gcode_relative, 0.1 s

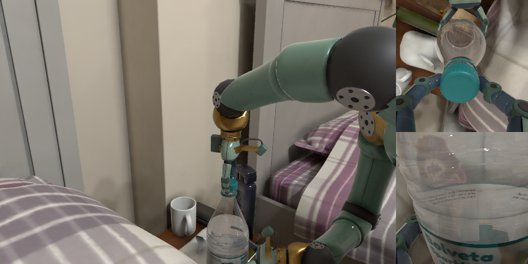R 419 -102 160, 96 -26 -9, -26 -97 -1, 78, tips 0 -32 98, 0 57 91. L 420 -112 315, 0 0 -100, 37 93 0, 24, tips 0 16 95, 0 -19 96. Camera 504 416 605, -4 -95 -32, -100 4 0

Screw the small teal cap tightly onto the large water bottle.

T1 G91 G1 X0.0 Y0.0 Z0.0 A0.0 B0.0 C0.0 S62.8
T2 G91 G1 X0.1 Y0.1 Z-1.2 A0.0 B0.0 C0.0 S9.3
